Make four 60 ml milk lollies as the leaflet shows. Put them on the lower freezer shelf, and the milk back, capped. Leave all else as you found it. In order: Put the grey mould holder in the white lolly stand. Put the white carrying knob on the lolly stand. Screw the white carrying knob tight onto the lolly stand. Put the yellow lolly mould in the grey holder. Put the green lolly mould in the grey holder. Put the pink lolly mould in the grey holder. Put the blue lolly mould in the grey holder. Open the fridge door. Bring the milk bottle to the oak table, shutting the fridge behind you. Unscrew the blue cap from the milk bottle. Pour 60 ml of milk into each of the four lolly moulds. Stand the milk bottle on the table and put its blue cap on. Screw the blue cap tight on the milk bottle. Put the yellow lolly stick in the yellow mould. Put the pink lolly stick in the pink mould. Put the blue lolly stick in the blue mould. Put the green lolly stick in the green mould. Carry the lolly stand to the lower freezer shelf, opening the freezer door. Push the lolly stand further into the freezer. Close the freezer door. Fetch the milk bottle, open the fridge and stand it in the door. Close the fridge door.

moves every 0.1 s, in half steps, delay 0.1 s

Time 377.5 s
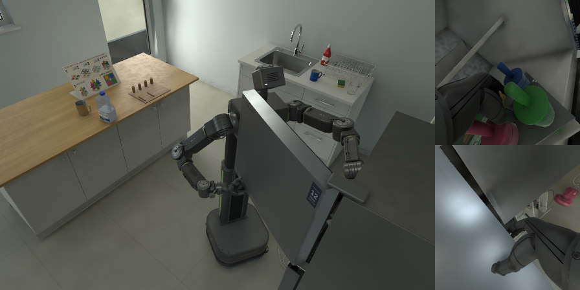C542 R543768479572432512569571488060t513503605i520576605m505575605r492534555l482533550e461784545 L646745414504599486474514595021t513484605i513438606m505463562r491466556l482467549e655711516

L500482503497500500500
L500468503496500499500
L501456506491500498500
L498450512488500496500
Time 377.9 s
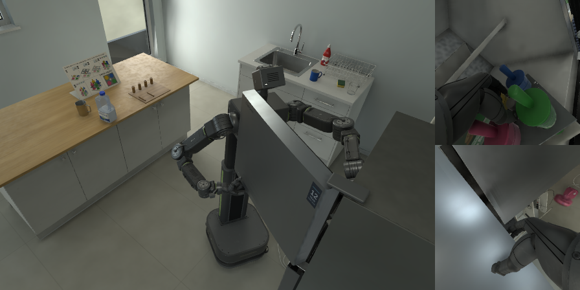C542 R543768479572432512569571488060t513503605i520576605m505575605r492534555l482533550e461784545 L646742414504599485474516595021t513484605i513438606m505463562r491466556l482467549e656709517

L498452519484500495500t500497500i500503500l501501501
L494466536477500494500t500495499i500505499e543474542
L490482556468500492500t500498500i500503500
L487496574462500490500t500499500i500502500
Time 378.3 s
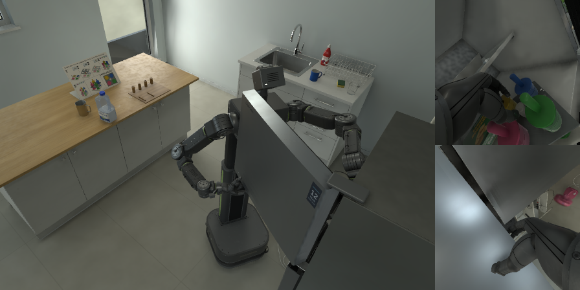C542 R543768479572432512570571488060t513503605i520576605m505575605r492534555l482533550e461784545 L645734417508596473475528593016t513480604i513441605m505463562r491466556l482467550e663705524

L483506584459500490500t500495499i500505499m500500499r500500499l500500499
L481508585456500490500t500496500i500504500m500500501r501500500l500499500
L480512582456500490500t500496500i500504500m500500501
L482520570463502491500t500497501i500503501e542534544
